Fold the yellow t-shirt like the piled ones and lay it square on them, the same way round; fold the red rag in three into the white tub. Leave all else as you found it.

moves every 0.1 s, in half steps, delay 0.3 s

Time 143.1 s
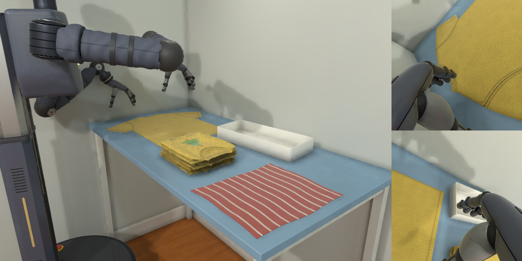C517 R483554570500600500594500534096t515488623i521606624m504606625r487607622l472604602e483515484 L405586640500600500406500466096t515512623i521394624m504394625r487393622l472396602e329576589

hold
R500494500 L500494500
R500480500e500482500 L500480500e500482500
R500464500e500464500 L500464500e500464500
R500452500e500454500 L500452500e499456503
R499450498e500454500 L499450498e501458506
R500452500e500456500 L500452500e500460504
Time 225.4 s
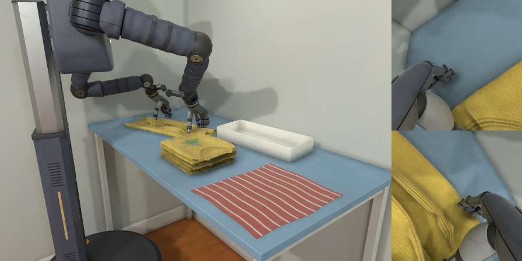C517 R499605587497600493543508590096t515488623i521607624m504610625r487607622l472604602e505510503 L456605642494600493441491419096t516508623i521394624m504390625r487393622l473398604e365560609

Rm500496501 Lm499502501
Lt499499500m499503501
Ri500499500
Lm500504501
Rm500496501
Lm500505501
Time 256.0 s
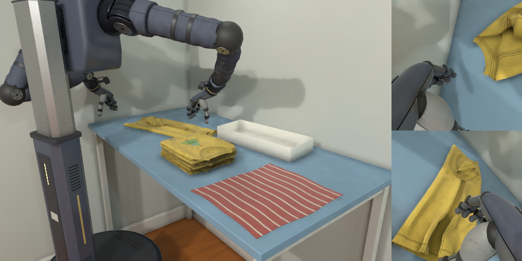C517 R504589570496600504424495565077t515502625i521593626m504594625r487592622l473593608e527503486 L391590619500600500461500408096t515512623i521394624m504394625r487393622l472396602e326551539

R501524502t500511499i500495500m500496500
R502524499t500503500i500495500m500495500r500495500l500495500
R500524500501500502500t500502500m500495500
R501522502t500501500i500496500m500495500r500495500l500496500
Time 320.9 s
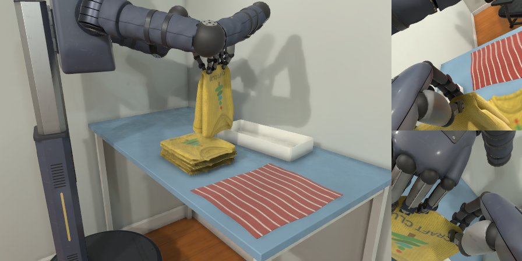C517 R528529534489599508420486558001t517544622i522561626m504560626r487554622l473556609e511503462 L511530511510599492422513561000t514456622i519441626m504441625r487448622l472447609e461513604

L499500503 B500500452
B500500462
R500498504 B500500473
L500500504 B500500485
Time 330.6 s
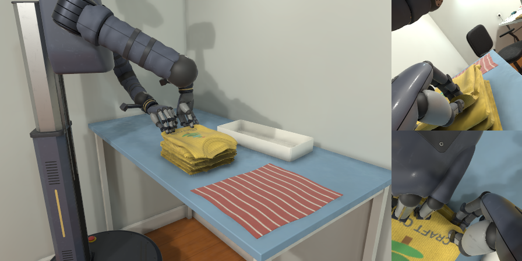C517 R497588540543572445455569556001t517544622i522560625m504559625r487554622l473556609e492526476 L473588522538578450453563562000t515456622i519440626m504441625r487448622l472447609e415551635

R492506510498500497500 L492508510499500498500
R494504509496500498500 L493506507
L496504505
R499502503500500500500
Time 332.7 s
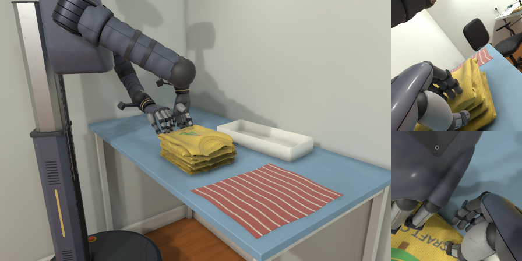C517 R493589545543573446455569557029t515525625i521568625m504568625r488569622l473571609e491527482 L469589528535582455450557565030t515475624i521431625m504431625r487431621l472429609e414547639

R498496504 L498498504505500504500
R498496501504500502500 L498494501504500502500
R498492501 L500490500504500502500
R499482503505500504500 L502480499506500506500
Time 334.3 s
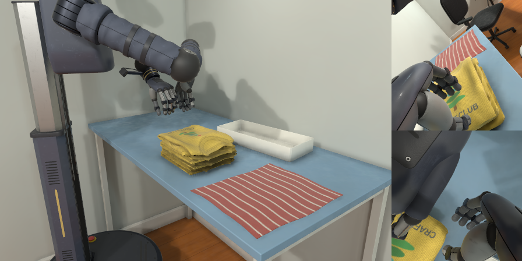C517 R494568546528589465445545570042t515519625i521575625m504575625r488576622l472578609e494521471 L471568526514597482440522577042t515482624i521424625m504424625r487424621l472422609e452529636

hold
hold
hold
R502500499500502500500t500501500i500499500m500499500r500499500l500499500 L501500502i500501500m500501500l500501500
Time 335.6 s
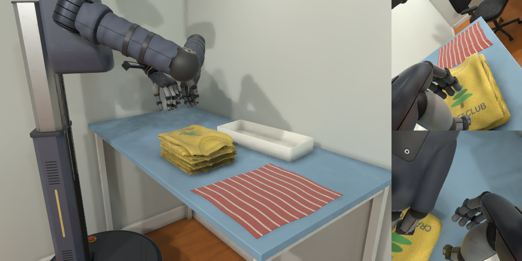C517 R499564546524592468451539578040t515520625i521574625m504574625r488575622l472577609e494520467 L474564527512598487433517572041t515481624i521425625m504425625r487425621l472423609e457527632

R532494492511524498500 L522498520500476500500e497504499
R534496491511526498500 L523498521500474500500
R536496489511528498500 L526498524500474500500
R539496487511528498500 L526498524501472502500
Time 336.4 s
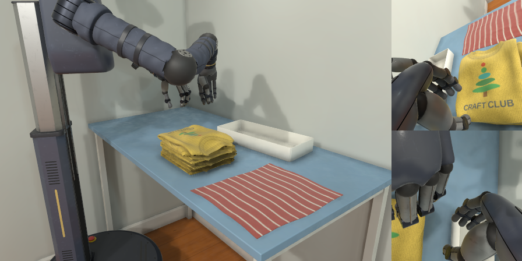C517 R514563542515596475484527595040t515520625i521574625m504574625r488575622l472577609e492522458 L484564537514599492411516543041t515481624i521426625m504425625r487425621l472423609e454530632

R537498477513532499500 L529500527501468502500e507502489
R539498476512532497500 L530500529501466502500
R539500476512534497500 L530500529500466500500
R536502475513534499500 L531500528500468500500
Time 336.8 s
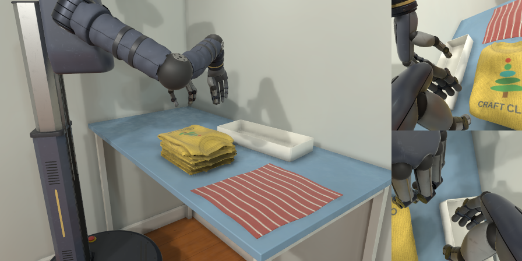C517 R522562538510598483509517598040t515520625i521574625m504574625r488575622l472577609e489523451 L490563543516599496404516521040t515481624i521426625m504425625r487425621l472423609e454532630

R532502473513532499500 L531500528501470502500
R531502471512530497500e484504470 L529502527501470502500t500499500l500501500
R531502471512530497500e484502470 L528502525502470499500t501500500m500501500
R528502473512530497500 L528502525502470499500t501500500
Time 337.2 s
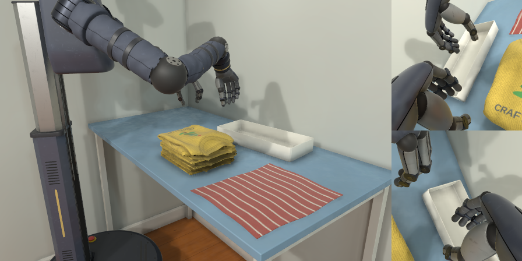C517 R530562533508599490533507594040t515520625i521574625m504574625r488575622l472577609e486525446 L497563549515599499401515496040t515480624i521426625m504425625r487425621l472423609e455533628

R525502472512528497500 L528500525501472502500t500501500
R523504472511526498500 L524502523501474502500t499500500e509498488
R523504472511524498500 L523502521500476500500
R519504474509524499500 L522502520500478500500t500499500r500501500
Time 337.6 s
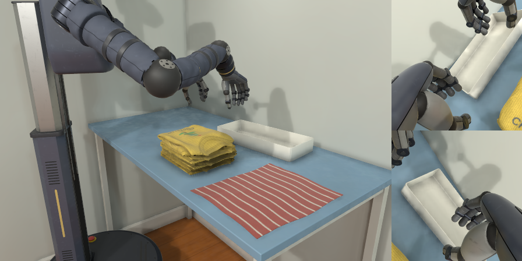C517 R537563527508600498554497584040t515520625i521574625m504574625r488575622l472577609e482526440 L503564555514599503405515474039t515480624i521426625m504426625r487425621l472424609e456535625

R518502477509522499500 L519502519500480500500i500501500
R515502479509518499500t500501500r500499500l500499500 L517500516500482500500
R513504480506516499500i500499500m500499500 L514500515500484500500
R511504484504514500500 L513502513501486502500
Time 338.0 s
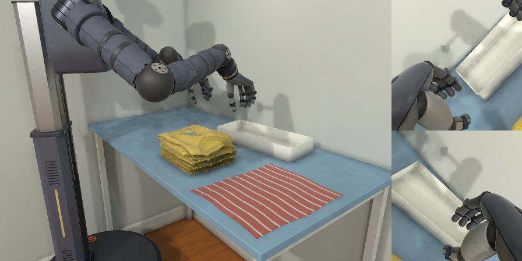C517 R541564522509600504569491572040t515520625i521574625m504574625r488575622l472577609e478528436 L508564559513599506410514458039t515480624i521426625m504426625r487426621l472424609e457535623

R509502488504512500500 L511502510501488502500
R507502489503508498500 L508500509502490499500
R505502492502506499500 L505500504
R502500496 L504500502500498500500
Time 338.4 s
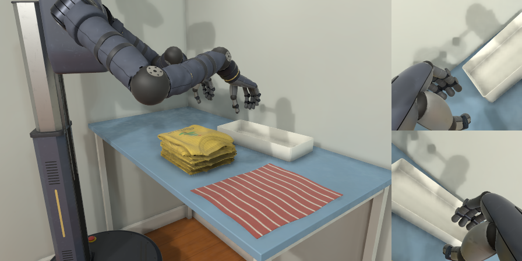C517 R544564518510599507576487563038t515520625i521573625m504573625r488574622l472576609e476529434 L511565562511599507416513447038t515480624i521427625m504426625r487426621l472424609e457536621

L501500502
R500500500
hold
hold
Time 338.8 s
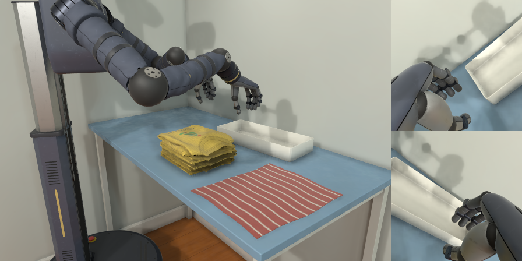C517 R545565516511599508579486560038t515520625i521573625m504573625r488574622l472576609e475530433 L513565563511599508418514444038t515480624i521427625m504426625r487426621l472424609e458536620

B500500498
B500500492
B499500484
B498500475
R498500497 B498500467
L500498496 B498500459
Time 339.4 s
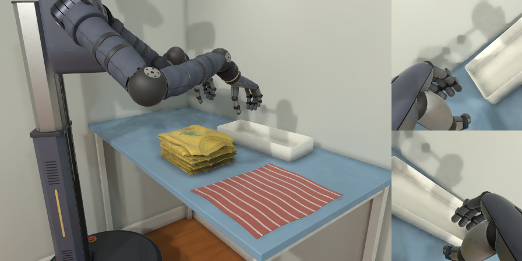C517 R545565515511599508579486560038t515520625i521573625m504573625r488574622l472576609e474530432 L513565563511599508418514445038t515480624i521427625m504426625r487426621l472424609e459536619

B498500452
R501500497 B497500446
B496500440
B496500435
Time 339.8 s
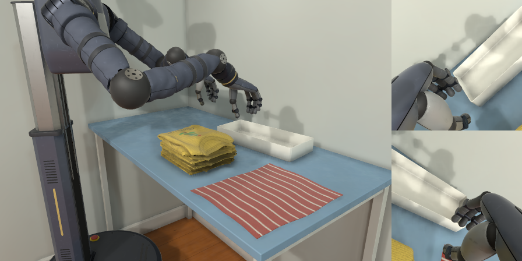C517 R542565501512599507584486552038t515520625i521573625m504573625r488574622l472576609e463530425 L515565551512599507413514453038t515480624i521427625m504426625r487426621l472424609e466536613

R497498499 B496500430
R499498498500502500500 B496500425
B496500422
R498500501 L499500498 B495500420
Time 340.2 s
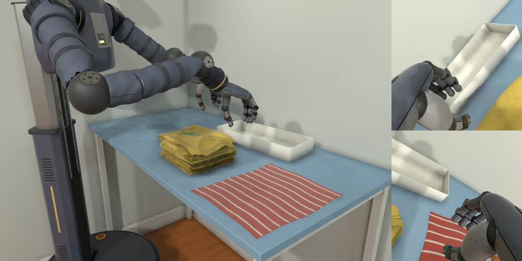C517 R534565474513599505592486536038t515520625i521573625m504573625r488574622l472576609e442530414 L515565529513599504406514469038t515480624i521427625m504426625r487426621l472424609e479536598

R498500501 B495500418
B495500417
B496500417
B495500418
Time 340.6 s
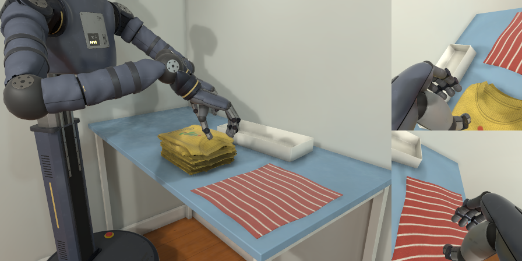C517 R515565443514599502598486513038t515520625i521573625m504573625r488574622l472576609e412530406 L510565500513599501401513492038t515480624i521427625m504426625r487426621l472424609e490536576

B495500420
B496500423
B496500427
L501500502 B496500431
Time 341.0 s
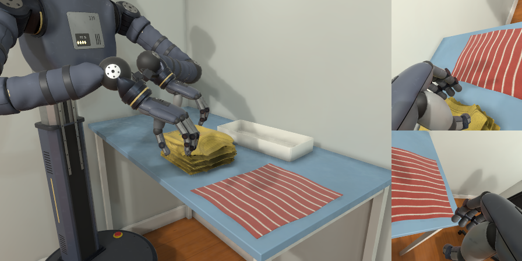C517 R488565415514599498598486488038t515520625i521573625m504573625r488574622l472576609e379530405 L497565472513599498402514517038t515480624i521427625m504426625r487426621l472424609e497536551

R501500502 B496500436
B497500442
B497500449
B497500456
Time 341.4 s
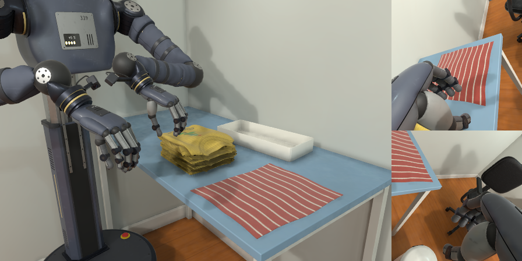C517 R459565397513599495593486467038t515520625i521573625m504573625r488574622l472576609e350530411 L480565451513599495409514538038t515480624i521427625m504426625r487426621l472424609e498536527

R503500501 B497500463
B498500471
L504500502 B499500479
R503500501 B499500487
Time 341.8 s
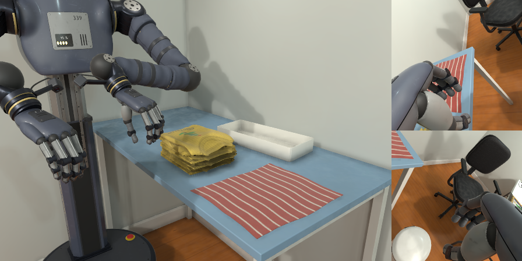C517 R436565389512599493587486452038t515520625i521573625m504573625r488574622l472576609e331530420 L466565438512599493416514552038t515480624i521427625m504426625r487426621l472424609e495536511

R504500502500498500500 B501500495
B506500500
R502500499500500500500 B516500501
B527500501
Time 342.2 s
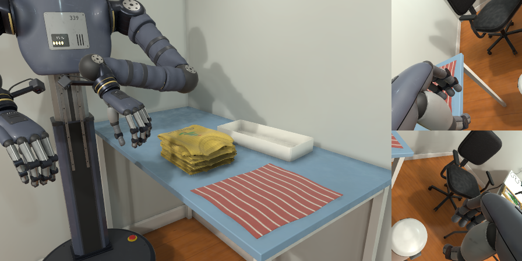C517 R426565386512599492583486446038t515520625i521573625m504573625r488574622l472576609e323530424 L459565433511599492420514558038t515480624i521427625m504426625r487426621l472424609e493536504

B537500502
B545500503
B553500502
B559500502
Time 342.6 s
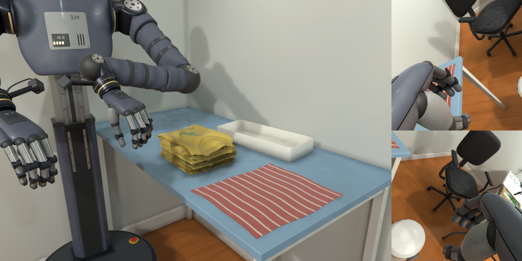C517 R428564381512599492583486446038t515520625i521573625m504573625r488574622l472576609e326530419 L461564428511599492420514558038t515480624i521427625m504426625r487426621l472424609e496536498

B564500501
B566500501
B567500501
R500500500 B566500500
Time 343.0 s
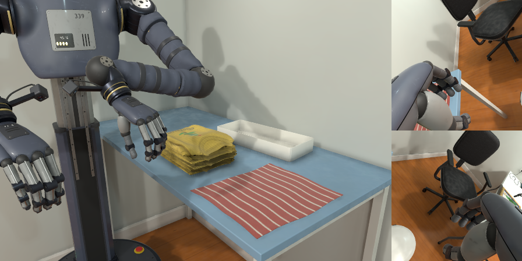C517 R440564361512599492583486447038t515520625i521573625m504573625r488574622l472576609e337530399 L473565409511599492420514558038t515480624i521427625m504426625r487426621l472424609e507536479

B564500500
B559500500
B553500500
B546500500
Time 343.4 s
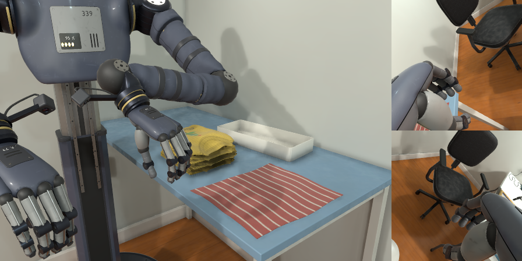C517 R455565336512599493584486447038t515520625i521573625m504573625r488574622l472576609e352530374 L488565383511599492420514558038t515480624i521427625m504426625r487426621l472424609e522536454

B537500501
B527500500
B516500500
B506500500
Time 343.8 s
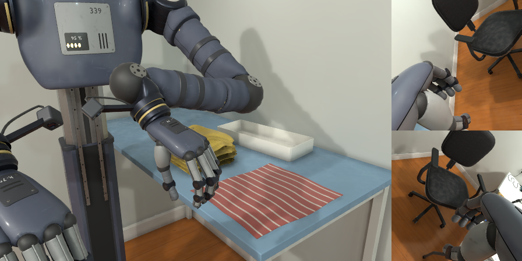C517 R467565315512599493584486447038t515520625i521573625m504573625r488574622l472576609e364530353 L500565362511599493420513558038t515480624i521427625m504426625r487426621l472424609e533536433

B501500504
B500500511
B500500521
L504502500 B499500529
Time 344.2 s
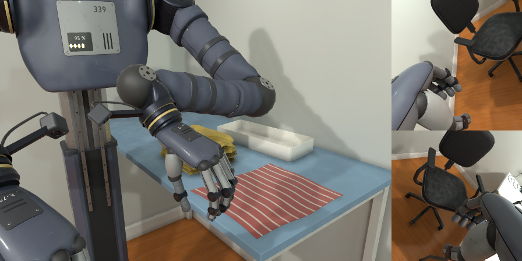C517 R471565308511599493584486447038t515520625i521573625m504573625r488574622l472576609e368530346 L504565355511599493419513558038t515480624i521427625m504426625r487426621l472424609e537536427

R504500500 B500500537
R502498503 B500500545
R502498503 B500500552
L501500502500498500500 B500500558
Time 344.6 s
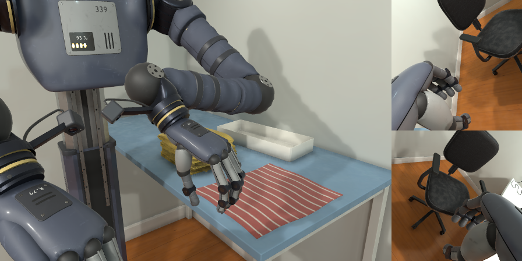C517 R479565311512599493587486452038t515520625i521573625m504573625r488574622l472576609e374530343 L509565360512599493416514553038t515480624i521427625m504426625r487426621l472424609e539536433

L501500502 B500500564
B500500570
R501500502 B500500574
B500500577
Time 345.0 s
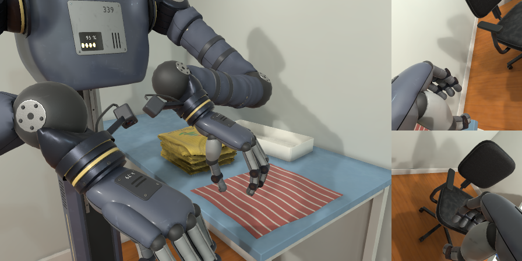C517 R501565321513599495593486466038t515520625i521573625m504573625r488574622l472576609e392530336 L523565374513599495409514539038t515480624i521427625m504426625r487426621l472424609e541536450

B500500579
B500500581
B500500582
B500500583
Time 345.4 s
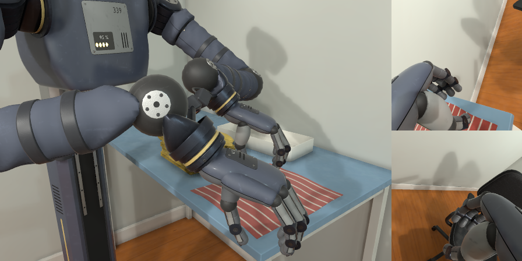C517 R529565340514599498598486487038t515520625i521573625m504573625r488574622l472576609e419530331 L538565396513599498402514518038t515480624i521427625m504426625r487426621l472424609e539536475

B500500582
L499498503 B501500580
B501500577
L500500500 B500500574
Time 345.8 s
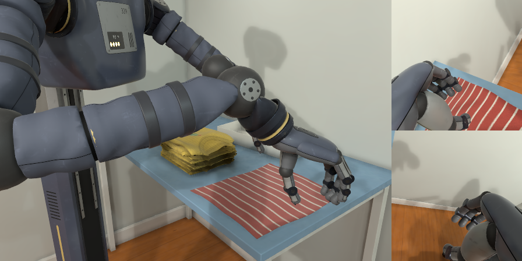C517 R554565368514599502598486512038t515520625i521573625m504573625r488574622l472576609e450530332 L549565425513599501401514493038t515480624i521427625m504426625r487426621l472424609e531536501

B500500569
B500500564
B500500558
B500500552
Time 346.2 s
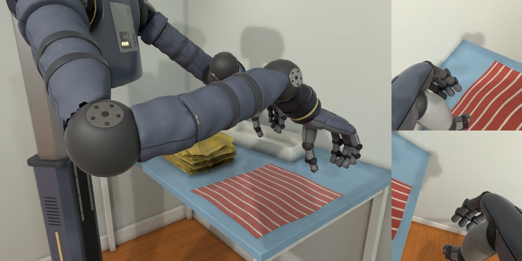C517 R571565399513599505593486534038t515520625i521573625m504573625r488574622l472576609e479530340 L553565454513599504406513470038t515480624i521427625m504426625r487426621l472424609e517536524

L501500497 B500500545
R499500498 B500500537
B500500529
R500500496 L499498498 B500500521
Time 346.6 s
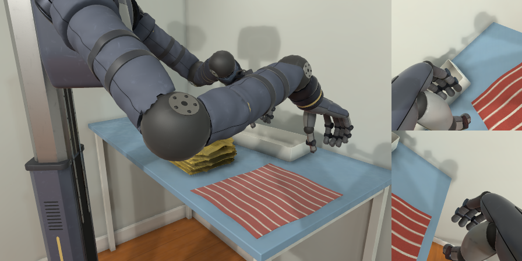C517 R579565426512599507585486550038t515520625i521573625m504573625r488574622l472576609e499530351 L551565476512599507412514454038t515480624i521427625m504426625r487426621l472424609e504536538

B500500513
L501500497
L501500497
hold
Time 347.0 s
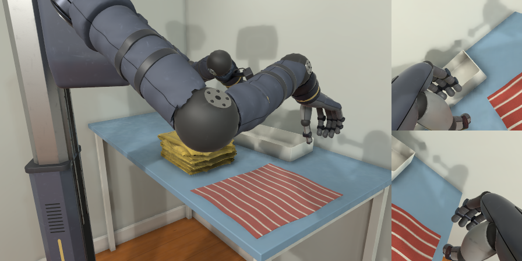C517 R581565440511599508580486558038t515520625i521573625m504573625r488574622l472576609e508530357 L549565488511599508417514446038t515480624i521427625m504426625r487426621l472424609e496536545

hold
hold
Rt500501500r500499500l500499500
R503504501t501504499i500498500 L503504501
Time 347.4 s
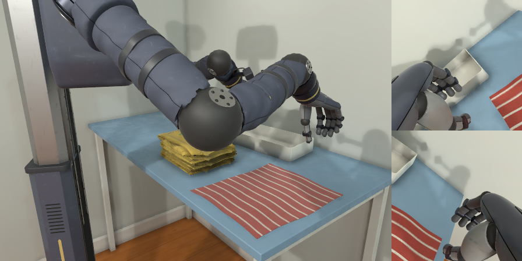C517 R581565441511599508580486559038t515520625i521573625m504573625r488574622l472576609e509530358 L549565488511599508418514445038t515480624i521427625m504426625r487426621l472424609e495536545

R507510500t500501500i500499500m500499500 L508510497
R513520502 L514520496
R519528500498500501500 L520528497498500501500
R523538500 L524538497
R527544502499502503500 L527546495498500501500
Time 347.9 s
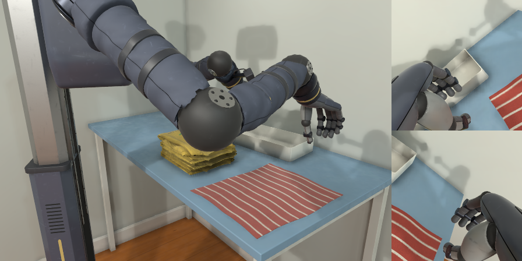C517 R582566440511599508580486559035t515523624i521572625m504573625r488573622l472575609e509530358 L549566488511599508418514445038t515480624i521427625m504426625r487426621l472424609e495536545

R527552502 L529552494498498501500
R528556499498502501500 L529556494499498503500t500499500l500501500
R525562499497502502500 L526560496498500504500m500501500e500508486
R522562501 L524560497e499508487
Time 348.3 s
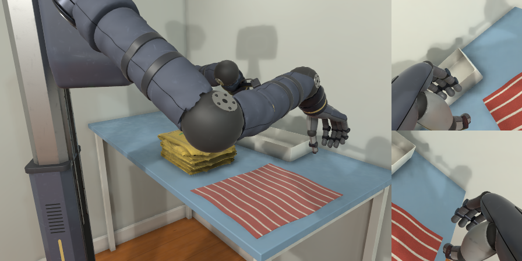C517 R586574441510599507580488559036t515521625i521572625m504572625r488573622l472575609e510532362 L555574487510599507418512445038t515480624i521427625m504426625r487426621l472424609e494538542

R518560503498502501500 L521560499497498499500e496510486
R513558502 L515558498498498501500r500501500
R510552501499500503500 L510554496498500501500i500501500
R506548499 L506548499498500501500
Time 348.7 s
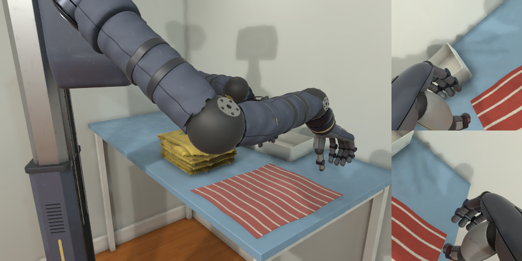C517 R592587440508600506581490558036t515521625i521572625m504572625r488573622l472575609e511535368 L561587486507600506418510444037t515479624i521427625m504427625r487426621l472425609e494540539

R504540500498502501500 L503540501
R503534501 L503532501498500501500
R501520502 L500522500
R500514500 L500512500
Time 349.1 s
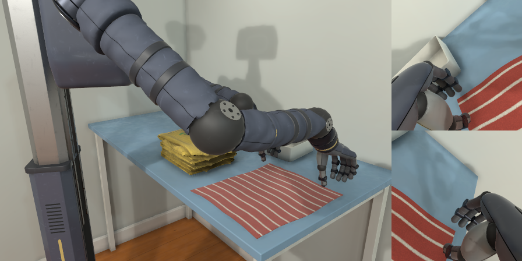C517 R594599441506600505581492558036t515521625i521572625m504572625r488573622l472575609e512538374 L563599485506600505418508443037t515479624i521427625m504427625r487427621l472425609e493543535

R500510500 L500508500
R500506500 L500508500
R500506500 L500506500
R500506500 L500506500
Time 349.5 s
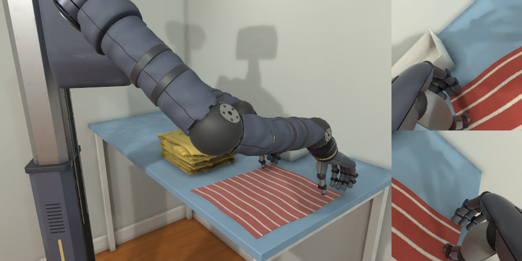C517 R595604441506600504582493557036t515521625i521572625m504572625r488573622l472575609e512539376 L563604485506600504418507443037t515479624i521428625m504427625r487427621l472425609e492544533

R498506501 L498506501
R498504501 L498506501
R500502500
hold
